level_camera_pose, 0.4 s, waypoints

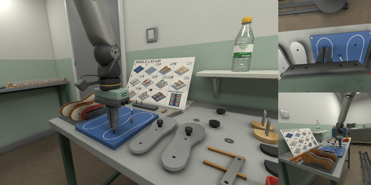R -89 191 386, 1 100 -1, -80 1 59, 4. Base. Camera 222, -1 22 98, 100 3 0
R478548346501600499420501559004 B500500500

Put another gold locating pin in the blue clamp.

R477550346502600499420502559000
